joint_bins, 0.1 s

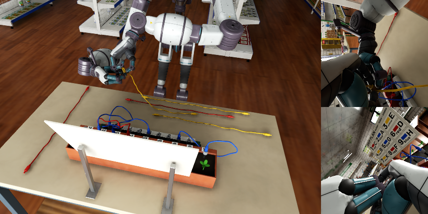R joints 32 13 8 85 96 -78 19, 699 -151 232, -26 97 1, 97 26 0, 0, tips 21 45 132, 31 70 136, 9 56 78. L joints 84 15 -83 102 32 -74 -8, 710 -161 244, 66 35 -66, -25 94 24, 3, tips 24 -40 133, 27 -72 135, 9 -54 88. Torso joints 552. Base. Camera 1590 176 861, -74 -13 -66, -20 98 4

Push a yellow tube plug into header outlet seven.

128 128 128 128 128 128 128 0 128 128 128 128 128 128 128 128 128 128 128 128 128 128 128 128 0 128 128 128 128 128 128 128 128 126 128 128 128 128
